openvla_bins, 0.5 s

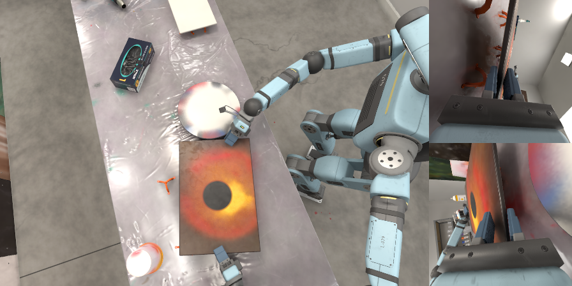R 64 -10 1095, -55 80 24, -2 -30 95, 28. L 17 411 957, -47 -74 48, -2 -53 -85, 16. Camera 1122, 0 -31 -95

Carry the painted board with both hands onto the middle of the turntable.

128 122 107 128 128 128 46 128 119 110 73 130 126 0
